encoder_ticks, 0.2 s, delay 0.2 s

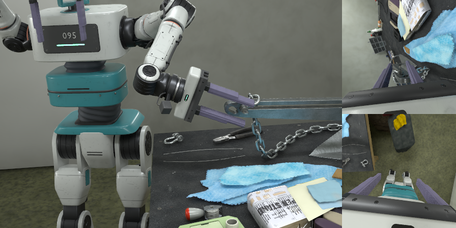R joints 142 5 -92 84 -39 98 -99, 302 40 355, 0 0 -100, 0 -100 0, 128. L joints -65 147 32 66 -111 95 -159, 543 600 193, -11 92 -38, -12 -40 -91, 50. Torso joints 390. Camera 1726 664 626, -92 -20 -34, -18 98 -7
3661,2109,996,3000,1606,3158,920,128,1311,3717,2413,2794,787,3128,240,50,390

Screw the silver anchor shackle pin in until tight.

3660,2109,996,3000,1606,3158,920,128,1303,3716,2416,2803,767,3135,248,16,390
